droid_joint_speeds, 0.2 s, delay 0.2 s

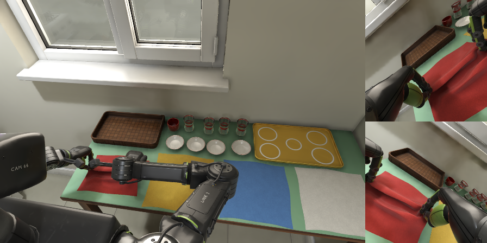R joints 64 23 -88 121 -153 90 -86, 401 17 57, 2 14 -99, 100 6 3, 0, tips 12 46 120, 22 44 123, 6 58 123, -10 43 56, -22 41 51. L joints 15 50 -30 132 29 -80 48, 402 204 43, 0 -7 -100, -100 7 -1, 0, tips 13 -39 121, 22 -44 123, 5 -50 121, -10 -43 56, -22 -42 51. Torso joints 378. Base. Camera -33 -301 819, 68 16 -71, 18 -98 -5

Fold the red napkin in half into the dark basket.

[0.03, 0.00, 0.03, 0.02, 0.04, 0.03, -0.01, 1.00, 0.000, 0.000, 0.000, 0.000, 0.000, 0.000, 0.000, 0.000, 0.000, 0.000, 0.000, 0.000, 0.000, 0.000, 0.000, 0.08, 0.02, 0.05, 0.07, 0.11, -0.12, 0.01, 1.00, 0.000, 0.000, 0.000, 0.000, 0.000, 0.000, 0.000, 0.000, 0.000, 0.000, 0.000, 0.000, 0.000, 0.000, 0.000, 0.000, 0.000, 0.000, 0.00]
